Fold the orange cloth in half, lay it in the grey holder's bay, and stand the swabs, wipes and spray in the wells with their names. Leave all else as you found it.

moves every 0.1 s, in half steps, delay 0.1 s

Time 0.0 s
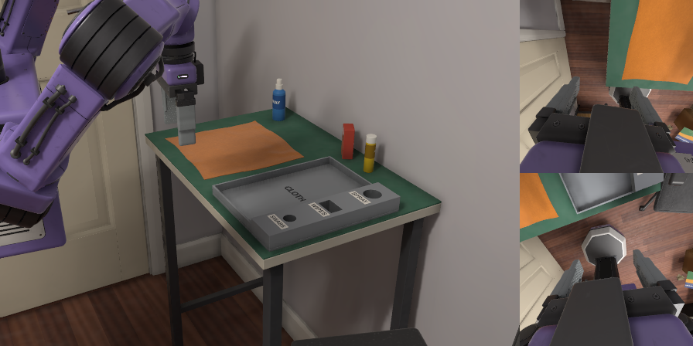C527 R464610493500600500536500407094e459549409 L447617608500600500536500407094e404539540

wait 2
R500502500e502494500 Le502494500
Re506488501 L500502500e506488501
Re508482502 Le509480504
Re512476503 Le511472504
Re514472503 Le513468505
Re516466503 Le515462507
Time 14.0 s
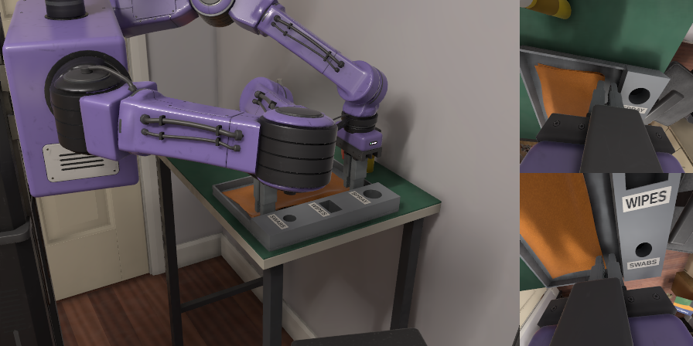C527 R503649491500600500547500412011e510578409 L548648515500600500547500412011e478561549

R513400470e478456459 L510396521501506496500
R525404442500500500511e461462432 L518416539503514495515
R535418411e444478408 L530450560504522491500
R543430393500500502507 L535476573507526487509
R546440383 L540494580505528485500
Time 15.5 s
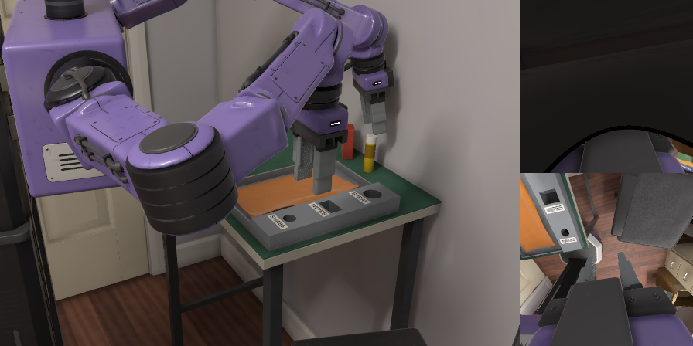C527 R520613449500600500548500412042e481571376 L562629544520598503515500401052e474552566

hold
L500516500
L500536502
L500560502
L500574502
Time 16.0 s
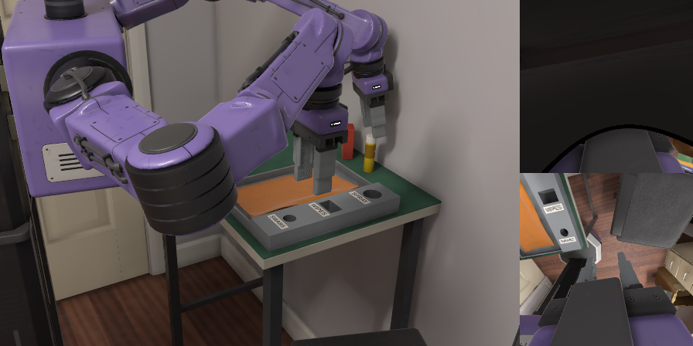C527 R520613448500600500548500412042e481571376 L562632544520598503515500401052e475553566

L500570500
L498560500
L498538500
L500522500
hold
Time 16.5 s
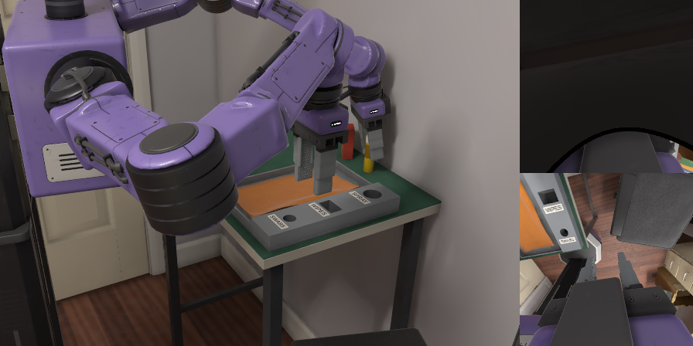C527 R520613448500600500548500412042e481571376 L562644544520598503515500401052e477559565

hold
L500500500
L500500500500500500465
hold
hold
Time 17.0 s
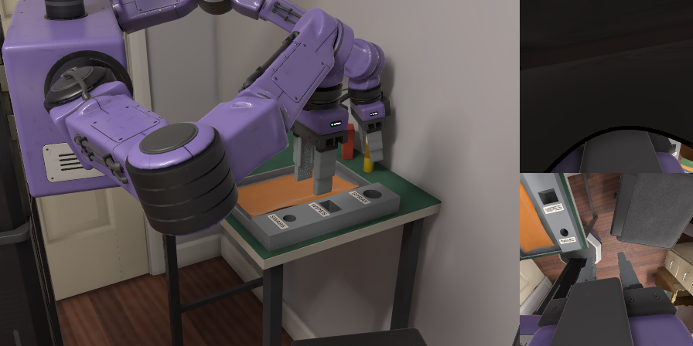C527 R520613448500600500548500412042e481571376 L562645544520598503515500401031e477559565

hold
L500496500
L500474500500500500494
L498446500
L491414492500504500500e485454511
L482398480500508500500
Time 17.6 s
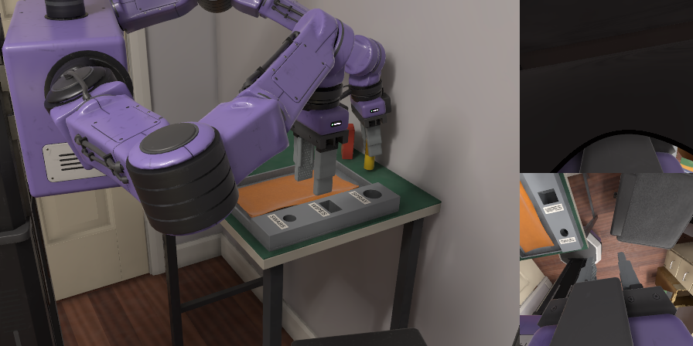C527 R520613448500600500548500412042e481571376 L562642544520598503515500401021e476557565

L463412451500518500500
L445438423500526502500
L427470401500534502500
L421488391500538502500
L418498388500540500500e481462486
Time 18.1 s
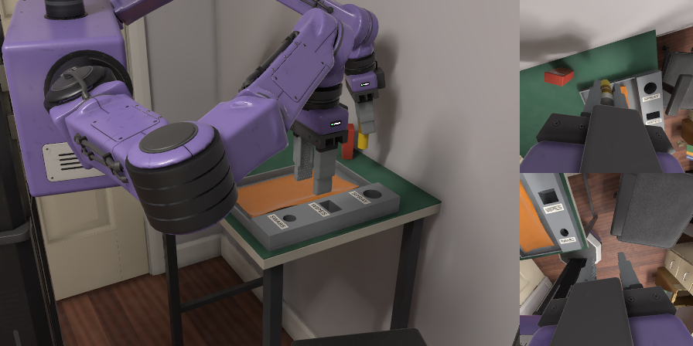C527 R520613448500600500548500412042e481571376 L555626534520598501502500400021e471545566

L416500388500540500500
L416500388500540502500
L416498388500540502500
L416500388500540502500
L416500388500540500500e493486468
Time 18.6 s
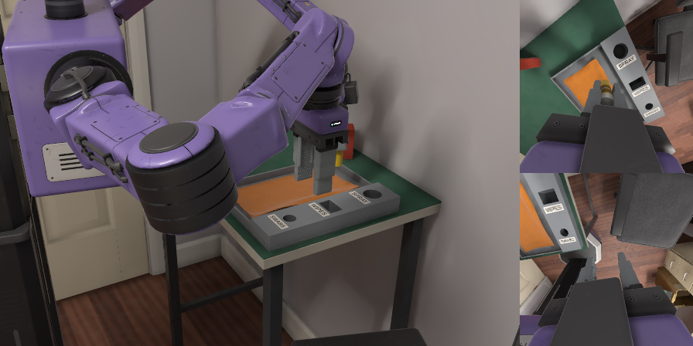C527 R520613448500600500548500412042e481571376 L536626508519598495471500404021e467536560

L416500388498540500500
L417502390498540502500
L422510397500538502500
L430520407500534502500
L451536434500522500500
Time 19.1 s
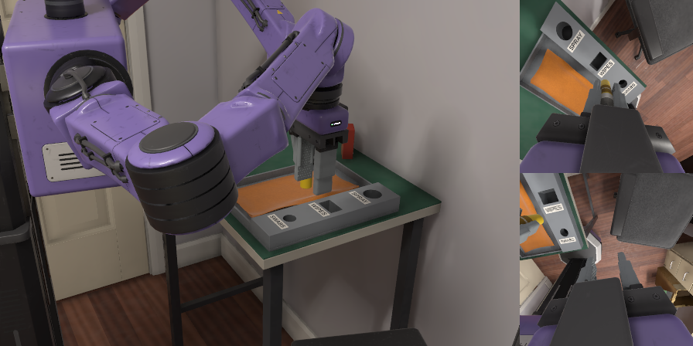C527 R520613448500600500548500412042e481571376 L521626488517598490448500415021e466535553

L473548464498512500500
L490540488
hold
hold
hold
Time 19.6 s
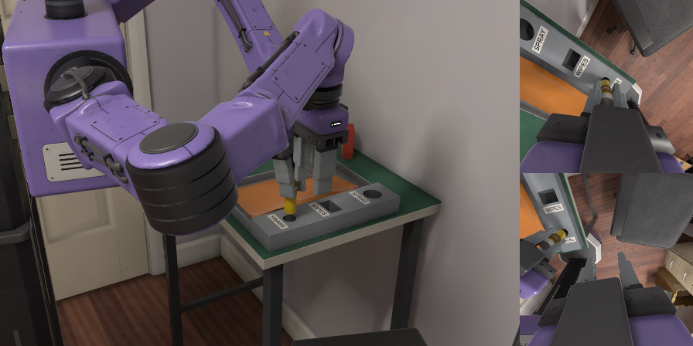C527 R520613448500600500548500412042e481571376 L515633479516598488439500420021e467538547

hold
L500506500
L500512500
L498522500e509514498
L498528500
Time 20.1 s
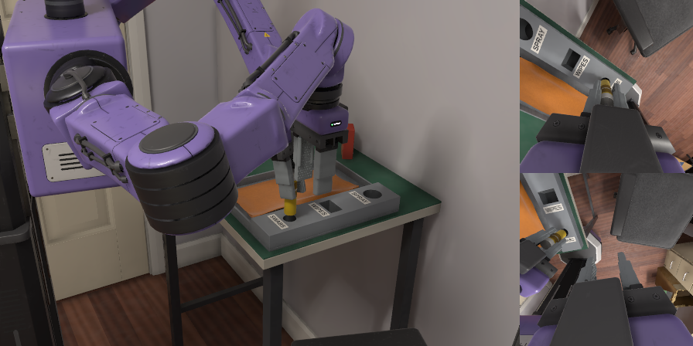C527 R520613448500600500548500412042e481571376 L515634479516598488439500420021e468538547

L498534500
L500536500
L500536500
L500532500e513522499
L500522500
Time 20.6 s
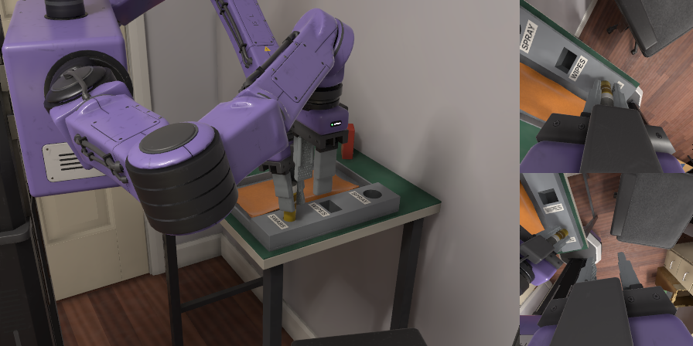C527 R520613448500600500548500412042e481571376 L514641479516598488439500420021e469541546

hold
hold
hold
L500500502500500500522
hold
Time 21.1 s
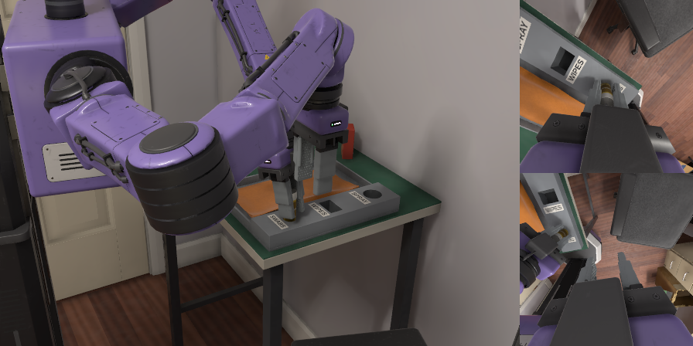C527 R520613448500600500548500412042e481571376 L515644479516598488439500420021e471543546

hold
hold
L498496500
L498472500
L500442500
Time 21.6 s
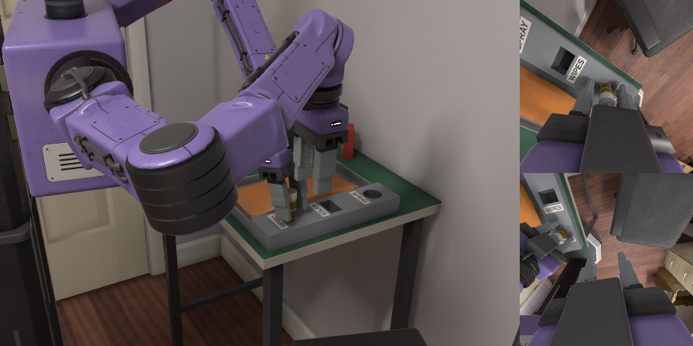C527 R520613448500600500548500412042e481571376 L514643479516598488439500420043e471543546

L503408507
L508392518500498500504e476456538
L523412554500490500500e480464555
L540446588502482500503e486478566
L554482618502476500500
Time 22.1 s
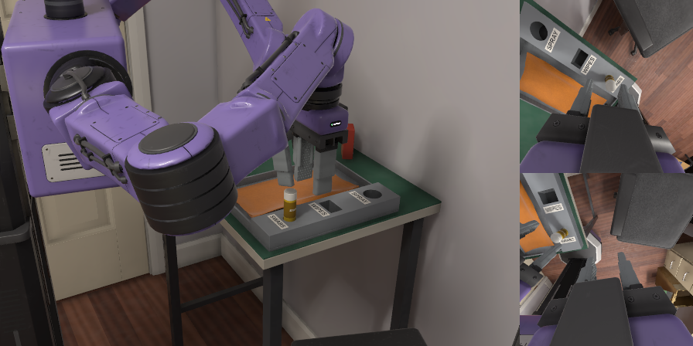C527 R520613448500600500548500412042e481571376 L516626483517598488442500419050e467536552

L560502631502474502504
L561510636500474502500
L561512636500474500503
L561512636500474500500e496514567
L561512634500474498503e497518563
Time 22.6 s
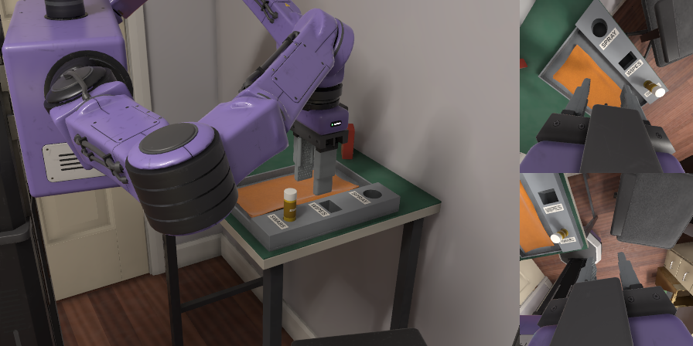C527 R520613448500600500548500412042e480571376 L530627513518598491459500409057e465536569

L561512634500474500500e500524559
L559512633502474500504e499524553
L561512634502474500500e500528549
L559512633502474500503
L559512633500474500500
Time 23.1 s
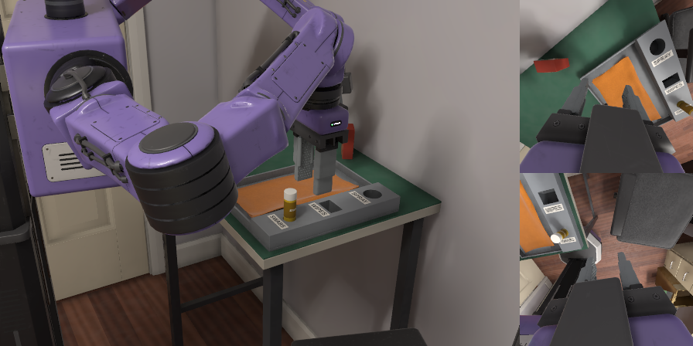C527 R520613448500600500548500412042e480571376 L541629538519598495475500403067e465540579

L558512629500474498500
L551510613500478498500
L541508593502482498500
L525504556
L512502529
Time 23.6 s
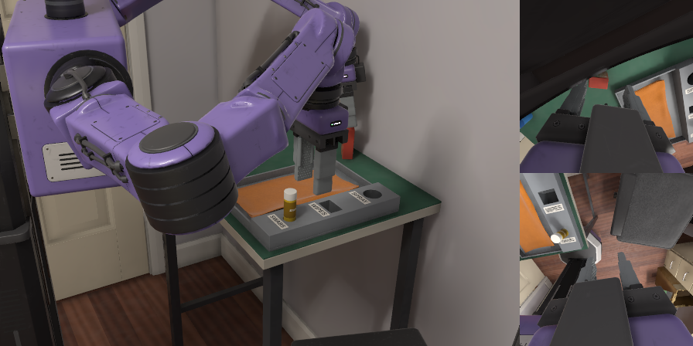C527 R520613448500600500548500412042e480571376 L552631562519598498491500400067e466547586

L504500509500498500503
hold
R501500504
L504502511502500498500
hold
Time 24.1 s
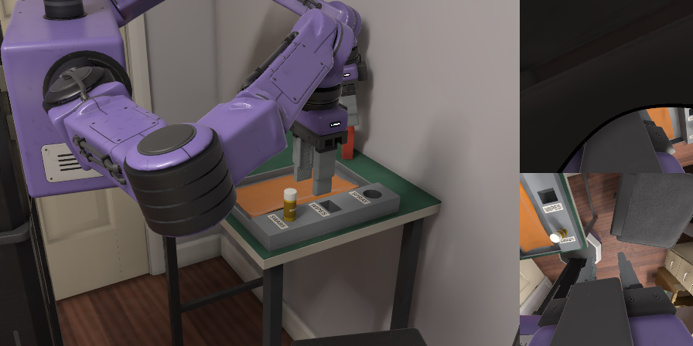C527 R520613448500600500548500412042e480571375 L552631562519598497492499400068e466548586

hold
hold
L504528511502494498500
L504554511502490498500e511522498
L503578513
L507584506500494500500
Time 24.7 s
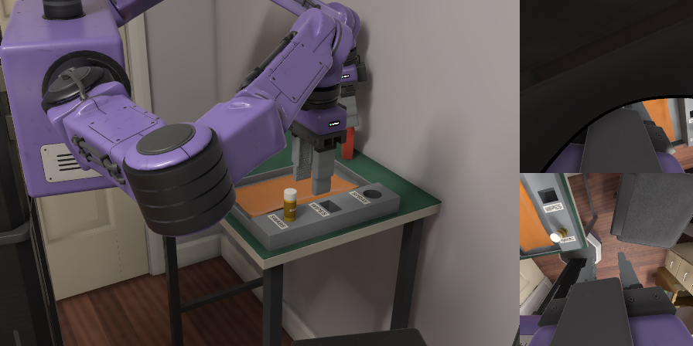C527 R519612448500600500548500412042e481571376 L552633563520598499494500400069e467548586

L505562503
L506546501
L508522500
hold
L508510500498504502465
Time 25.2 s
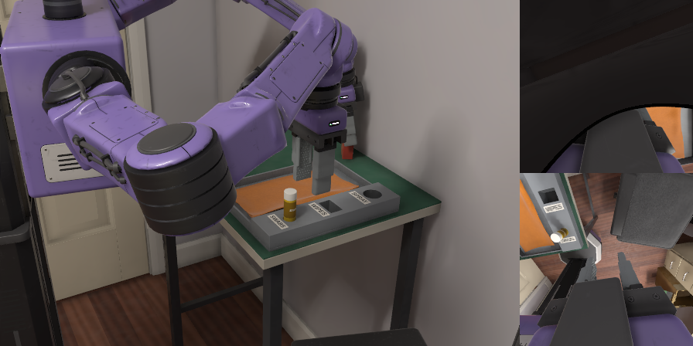C527 R519613448500600500548500412042e481571376 L552644564520598501498501400069e469553585

L506510501
hold
L502502500498500500500
Le499512512
L500502498e496526528
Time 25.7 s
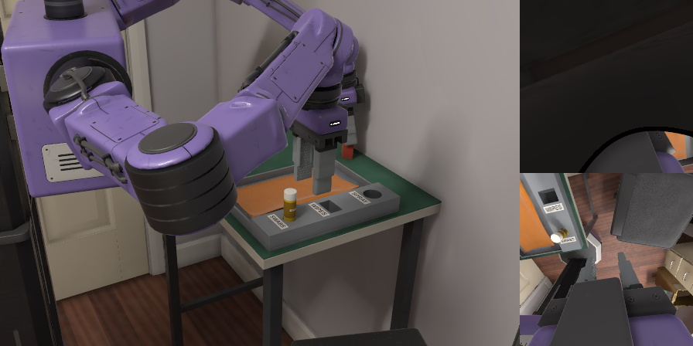C527 R520613448500600500548500412042e481571376 L552644564520598500496501400042e469554585

L500502498498500502490e494542540
Le492554545
Le493560543
Le494566540
Le492568535
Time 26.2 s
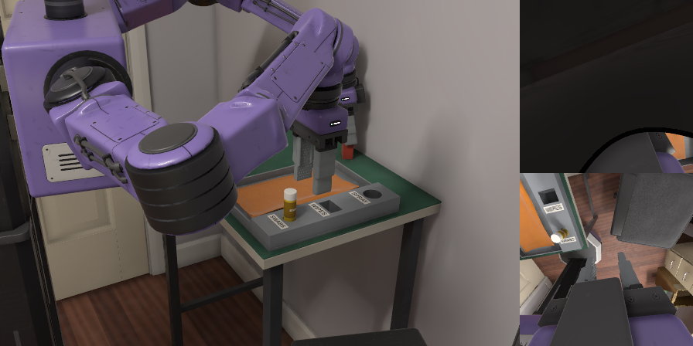C527 R520613448500600500548500412042e481571376 L552644564520598500497500400042e468561592

L500500500e492562529
L502476500e491538521
L500448498500500500500e491504512
L499410487500498500500e493470503
L494390470500494500500e495448493
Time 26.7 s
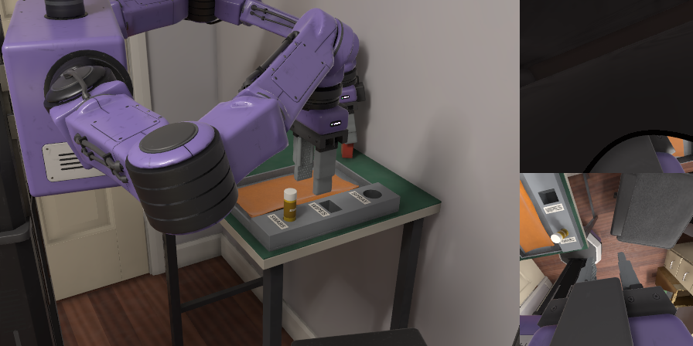C527 R520613448500600500548500412042e481571376 L552642564520598499497500400042e466571597

L484408433500486500500e505446478
L475440398500478500500e514452462
L468472372500474500500e521460449
L466490362500472500500e526464436
L465496359500472500500e528466426
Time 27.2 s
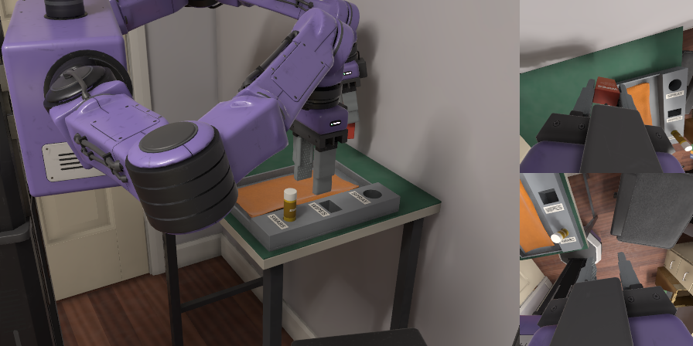C527 R520613448500600500548500412042e481571376 L549626550520598501507500400042e467561593

L463500359500472500500e530472418
L463498359500472500500e527474412
L463500359500470500500e524480405
L464500361500470500500
L464502361498470500500
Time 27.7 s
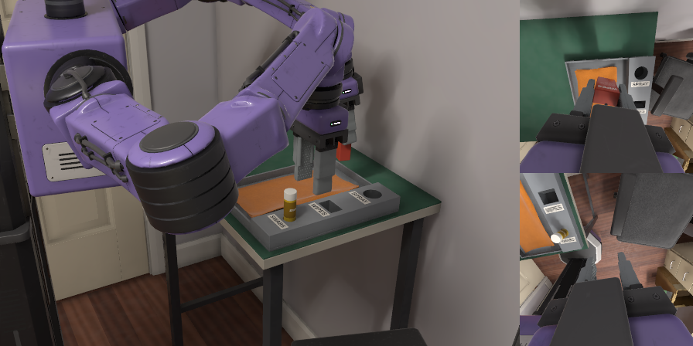C527 R520613448500600500548500412042e481571376 L542626521519598506528501404042e473555576

L465504366498472500500e511492390
L466512372498474500500e509504393
L473530406500482500500e507518420
L484546443
L494544478498496500500
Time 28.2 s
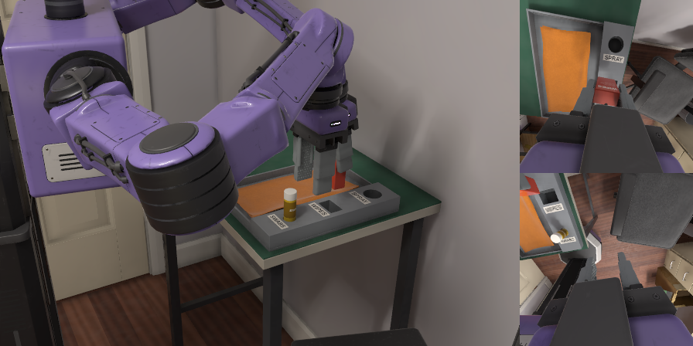C527 R520613448500600500548500412042e481571376 L535628494517598510546501411042e476554554

L499528496498498500500
hold
hold
hold
hold
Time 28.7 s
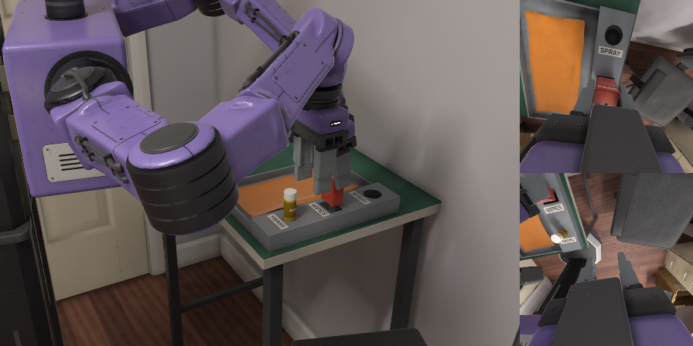C527 R520613448500600500548500412042e481571376 L534633491517598509548500412042e477557551

L500504500
L498510500
L498520500
L498528500
L498532502
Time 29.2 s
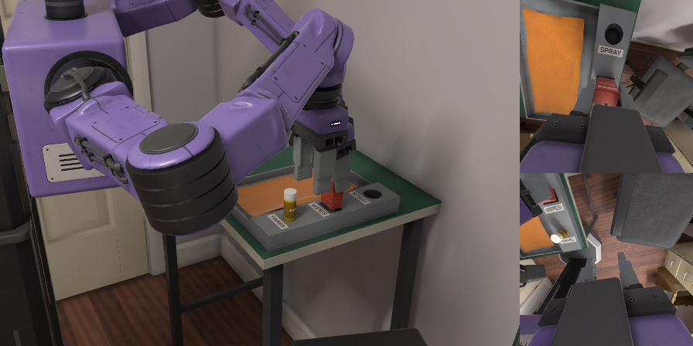C527 R520613448500600500548500412042e481571376 L534635491517598509548500412042e477557551

L498536502
L500534500
L500532500e507522497
L500522500
hold
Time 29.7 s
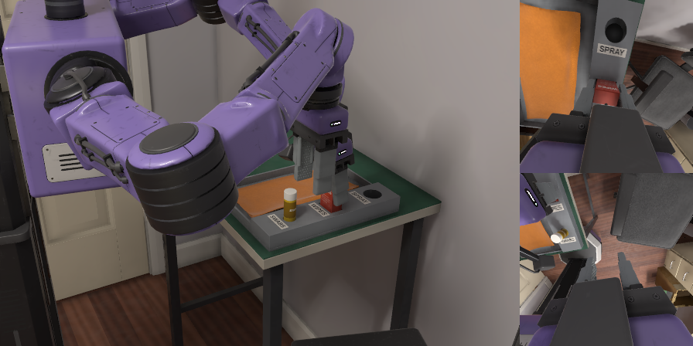C527 R520613448500600500548500412042e481571376 L534642491517598510548500412042e478560550

hold
hold
L500500500500500500519
hold
hold
hold
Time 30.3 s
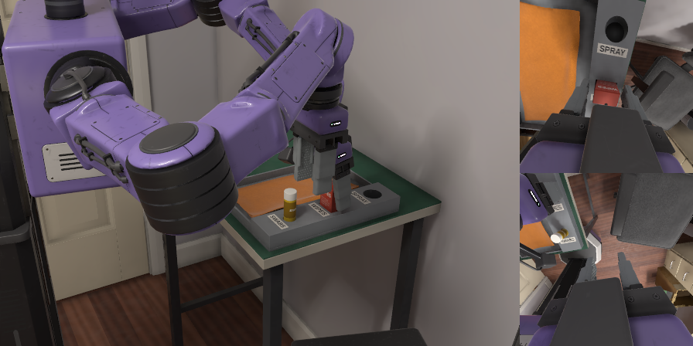C527 R520613448500600500548500412042e481571376 L534643491517598509548500412061e478562550

L500496500
L500474500
L500446502
L499410504e490456510
L497392512500502500500e485448521
L493402543500506500500e483448552
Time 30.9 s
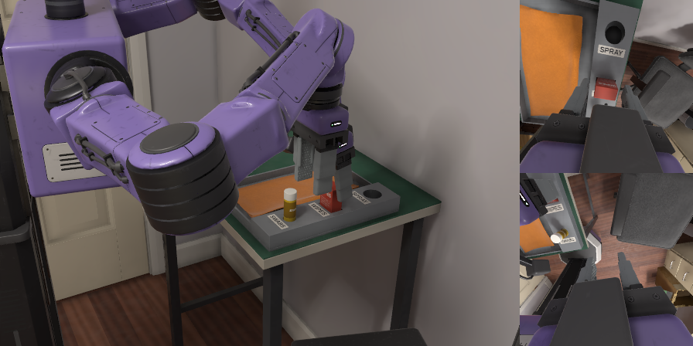C527 R520613448500600500548500412042e481571376 L534636491517598509548500412061e477558551

L489428579500512500500e480452584
L484460613500516500500e478464614
L482482631500520500500e470476629
L478496639500522502500e466490632
L478500641502522502500e458500628
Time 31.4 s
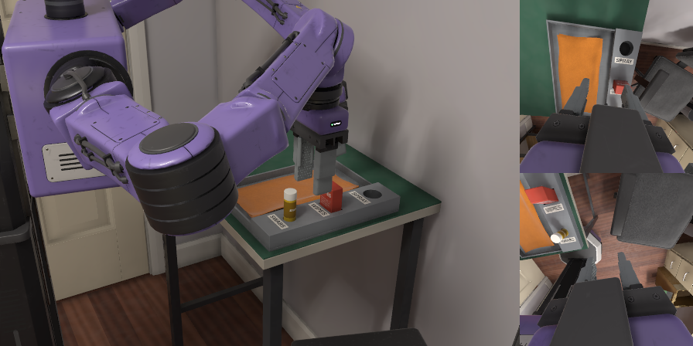C527 R520613448500600500548500412042e481571376 L532622507519598508541499409061e473548568

L478502641502522502500e451506624
L478502641502520500500e444512619
L480502641502520500500e437518613
L478502641502522500500e432522606
L478502641502522502500e428528599
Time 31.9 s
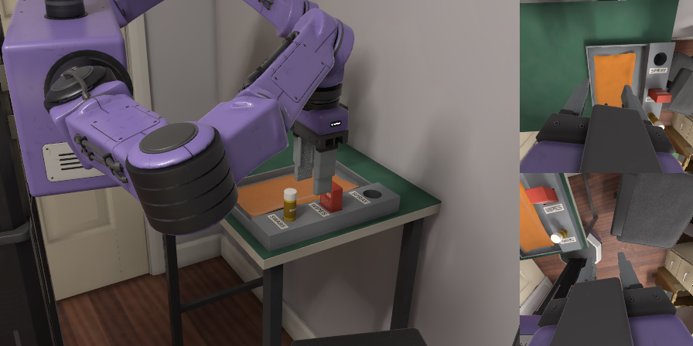C527 R520613448500600500548500412042e481571376 L528622535520598505526499403061e462549594

L478502639502522502500e423530592
L478502641500520502500e418534585
L478502641500522500503e416536576
L478502641500520500500e416534566
L478502639502522500500e420538557
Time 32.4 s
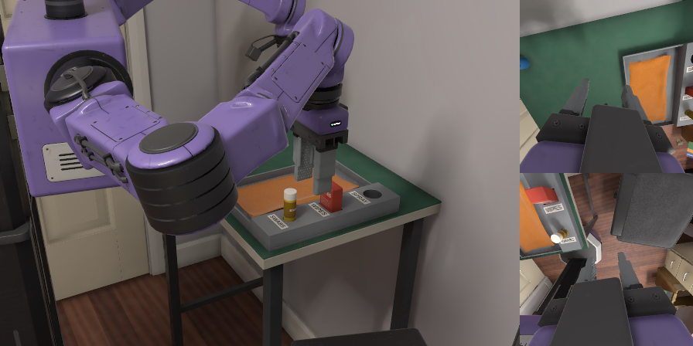C527 R520613448500600500548500412042e481571376 L523622564520598502511499401064e446556613

L478502639502520502500
L478502639502520502500
L478500639502520500500
L481500637500522500500
L479500637500522500500e446532521
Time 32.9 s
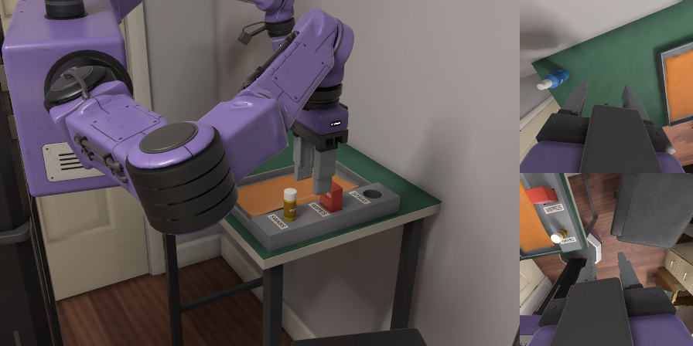C527 R520613448500600500548500412042e481571376 L519622592520598499496500400064e430563623

L480500633500520500500
L482502615502516500500
L487500591502514500500
L492500556
hold
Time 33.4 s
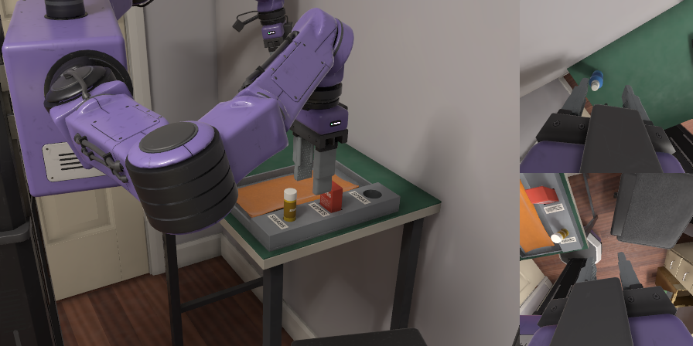C527 R520613449500600500548500412042e481571376 L515622619519598496481499402064e420568626

L498500508
hold
hold
L500524500
L500552502
L500586502
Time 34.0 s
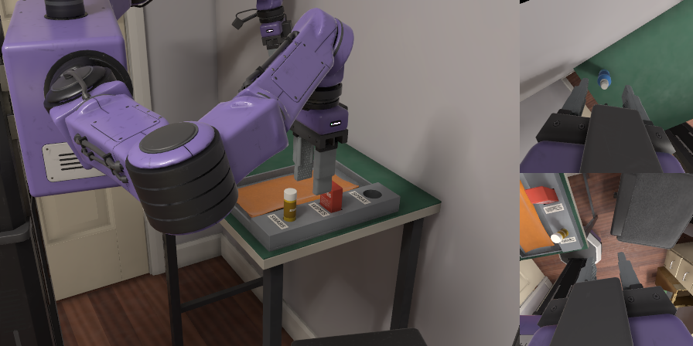C527 R520613448500600500548500412042e481571376 L514622621519598496480500402064e420568626

L500602502
L498598502
L498582500
L498554500
L500530500e504516501
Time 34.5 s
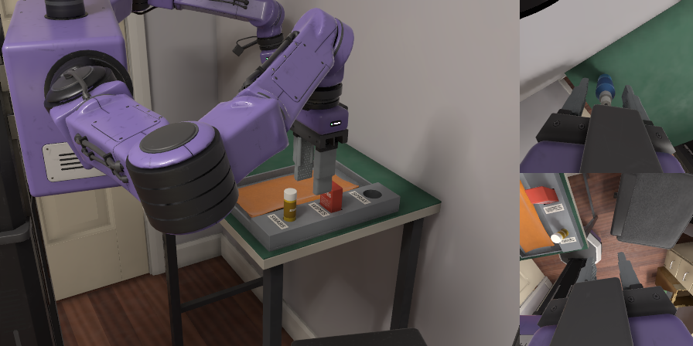C527 R520613448500600500548500412042e481571376 L514641621519598496480500402064e421572626

L500512500
hold
hold
L500498500500500500465
hold
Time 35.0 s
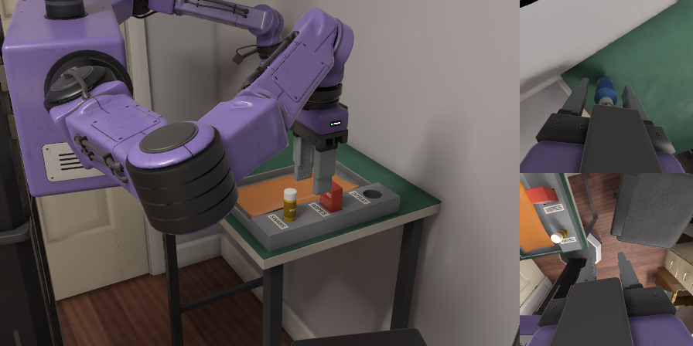C527 R520613448500600500548500412042e481571376 L514645621519598496480500402064e421574627

hold
hold
L500496500
L500474498500500500494
L501446496
L504414489
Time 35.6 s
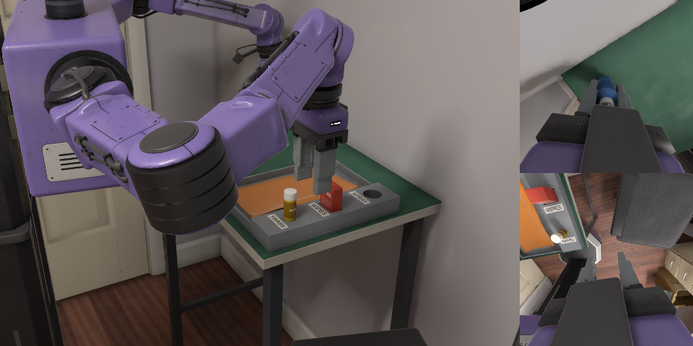C527 R520613448500600500548500412042e481571376 L514644621519598496480500402033e421574627

L508398473
L519412441
L532440409
L541470384e555480483
L546488373
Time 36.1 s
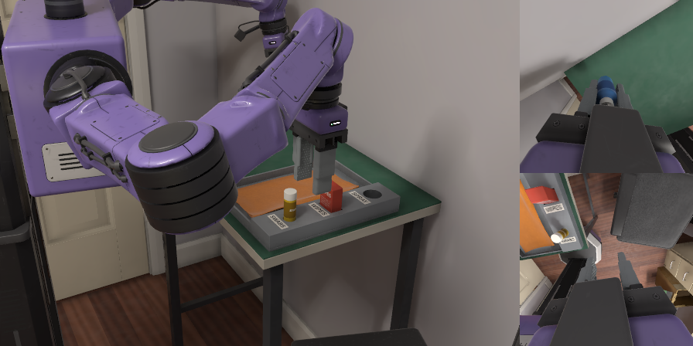C527 R520613448500600500548500412042e481571376 L517627614519598496480500402033e423568626

L545496368
L544500370
L544500370
L544500370e579480454
L545500368e581486448
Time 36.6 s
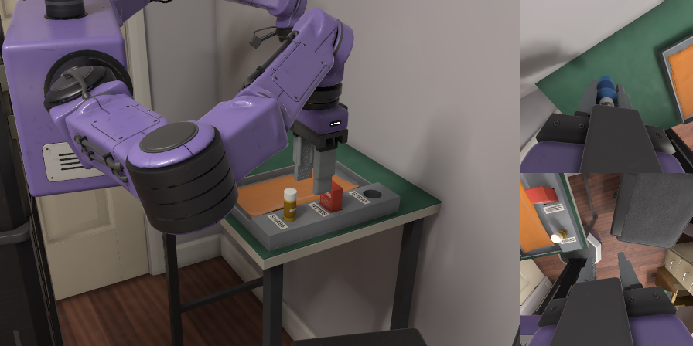C527 R520613448500600500548500412042e481571376 L526626588519598496480500402033e438563619

L545498368e580486441
L545500368e582488434
L547498369e579488427
L547498369e576492420
L546498371e574494414
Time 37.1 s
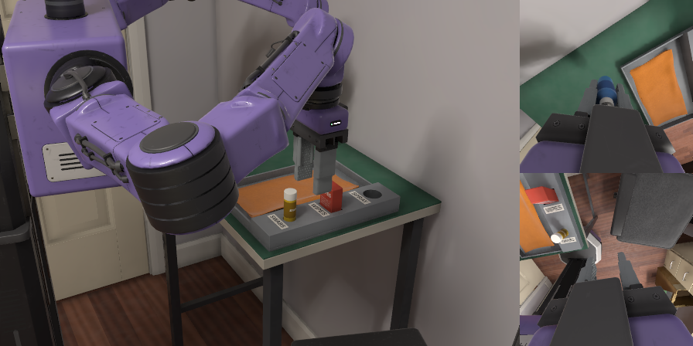C527 R520613448500600500548500412042e481571376 L537626558518598496480500402033e459560604

L544500370e569498408
L544500370e564502401
L545498368e560506394
L547498369e555510385
L547498369e546512381
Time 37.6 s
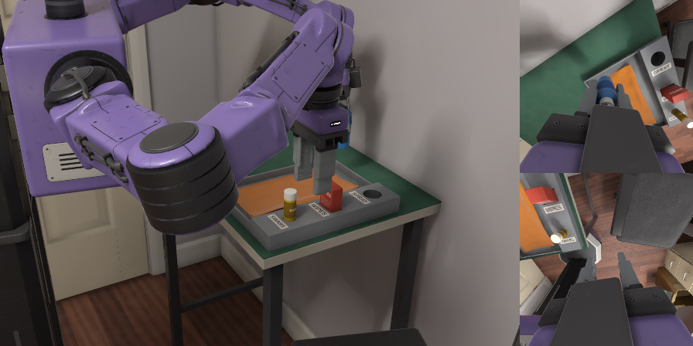C527 R520613448500600500548500412042e481571376 L546626531518598496480500402033e472560582

L546500371e539522375
L543506376e531530374
L538518390
L527534422
L517546459
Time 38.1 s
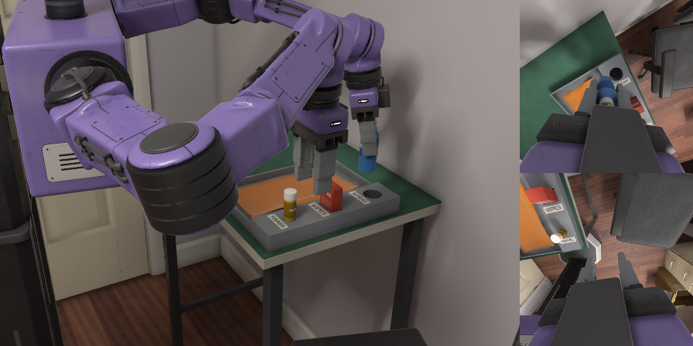C527 R520613448500600500548500412042e481571376 L554627508518598496480500402033e479565561

L509538488
hold
hold
hold
hold
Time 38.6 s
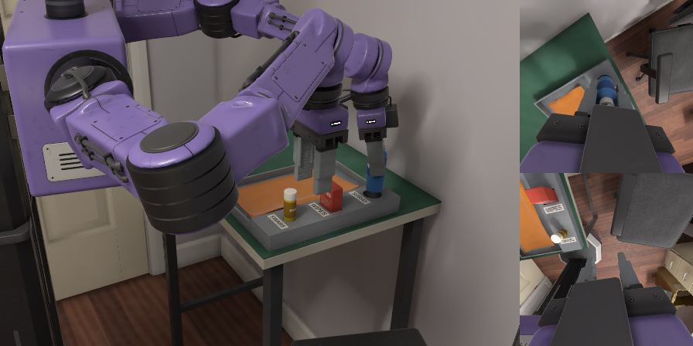C527 R520613448500600500548500412042e481571376 L557633502519598496480500402033e480569554

hold
L498506502
L498512502
L498520502
L498528502
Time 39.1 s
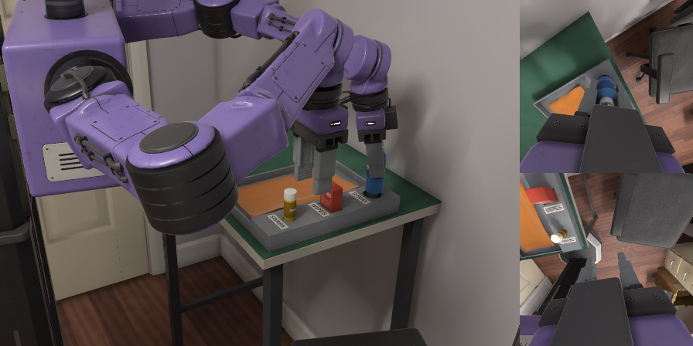C527 R520613448500600500548500412042e481571376 L556635502519598496480500402033e480569555

L500532502
L500534500
L500534500
L500532500e502524498
L500524500500500498500
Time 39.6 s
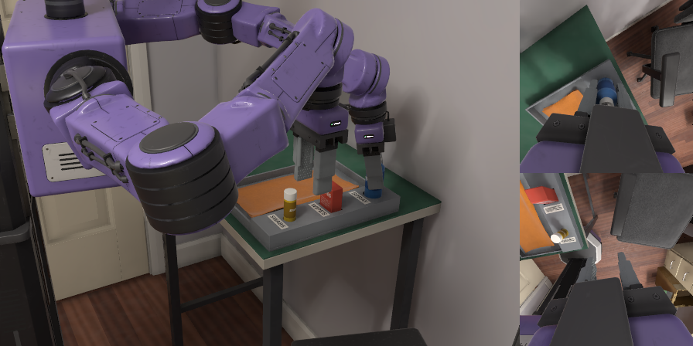C527 R520613448500600500548500412042e481571376 L556641502519598496480500402033e480572554

hold
hold
hold
L500500500500500500522
hold
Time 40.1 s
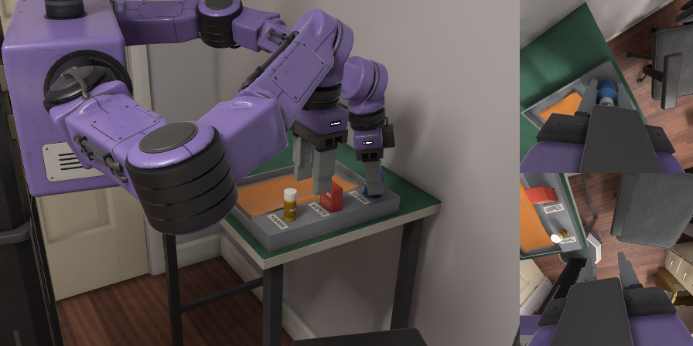C527 R520613448500600500548500412042e481571376 L556643502520598496480500402036e480574555

hold
hold
L500496502
L500474502
L500444502
L500410500
